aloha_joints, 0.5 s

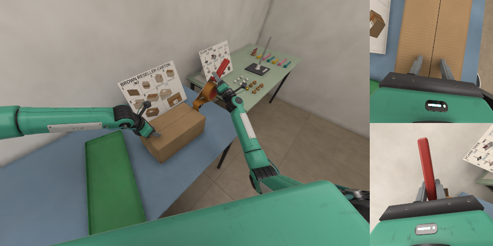R joints 25 18 -2 83 118 -13 -52, 802 -335 291, 92 22 32, 38 -65 -66, 22. L joints 92 35 -113 109 -108 39 23, 571 47 155, 25 -44 -86, -87 -50 0, 46. Torso joints 670. Base. Head -11 49. Camera 131 -16 698, 65 -13 -75, -20 -98 0
[1.605, 0.614, -1.980, 1.911, -1.892, 0.689, 0.394, 0.42, 0.436, 0.313, -0.039, 1.443, 2.057, -0.224, -0.903, 0.20, 0.670, 0.000, 0.000, 0.000, -0.200, 0.849]

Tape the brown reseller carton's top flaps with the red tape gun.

[1.599, 0.609, -1.985, 1.904, -1.887, 0.689, 0.389, 0.43, 0.422, 0.299, -0.058, 1.554, 1.962, -0.242, -1.022, 0.00, 0.669, 0.000, 0.000, 0.000, -0.200, 0.849]
